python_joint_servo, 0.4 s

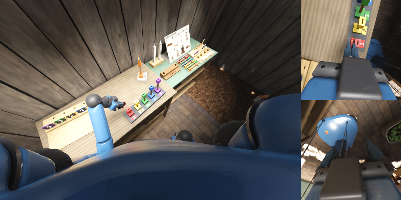R joints -9 -48 135 0 -86 9, 150 -204 856, 1 0 -100, 0 -100 0, 94. L joints 6 -3 127 26 -107 -49, 442 159 994, 29 -40 -87, -81 -58 0, 4. Torso joints 741. Base. Camera 94 -9 1649, 47 -7 -88, -14 -99 0
right.servo_j([-0.160, -0.840, 2.350, 0.000, -1.504, 0.161])
right.gripper.move(0.094)
left.servo_j([0.108, -0.059, 2.225, 0.461, -1.862, -0.858])
left.gripper.move(0.004)
torso.move(0.741)
base.move(0.000, 0.000, 0.000)

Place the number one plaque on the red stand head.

right.servo_j([-0.162, -0.840, 2.350, 0.000, -1.504, 0.163])
left.servo_j([-0.027, -0.115, 2.266, 0.407, -1.786, -0.738])
left.gripper.move(0.000)
